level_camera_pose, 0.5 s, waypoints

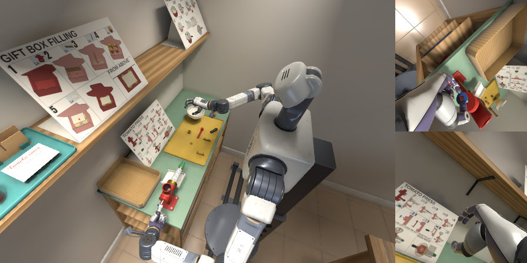R -1 754 927, -57 79 22, -72 -61 33, 51, tips 15 14 124, 23 80 125, 6 80 125, -10 40 66, -21 39 60. L -130 956 383, 28 -5 96, 24 -96 -12, 14, tips 17 -26 107, 18 -66 108, 6 -44 64, -10 -42 57, -22 -41 52. Base. Camera 1891, 5 72 70, 100 -6 0
R500688482443579522428439533051t500500500i500500500m500500500r500500500l500500500 L467739346528495596524404488014t500500500i500500500m500500500r500500500l500500500 B500500500

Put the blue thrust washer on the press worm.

R500689482443579522428439533050t499499500i500501500m500501499 L468739348521495598525404490000t500497498i501505497m500500501r500501500
